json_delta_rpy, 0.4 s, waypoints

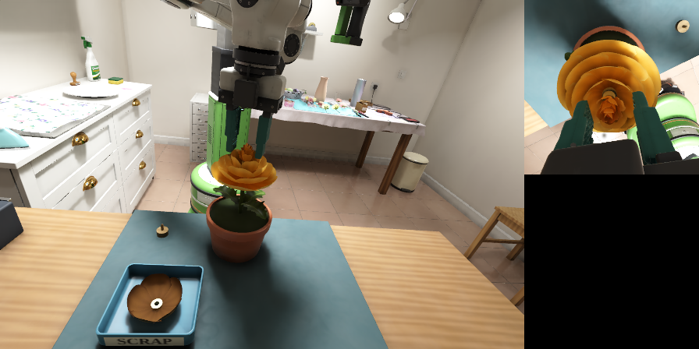R 766 -285 241, 0 0 -100, -64 -77 0, 42. Camera 1136 -459 410, -76 44 -47, 43 89 14

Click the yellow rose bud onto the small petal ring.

{"arm": {"position": {"x": -22.2, "y": 0.6, "z": 67.3}, "rotation": {"roll": 0.2, "pitch": -0.2, "yaw": 0.0}, "grip": 0.87}}
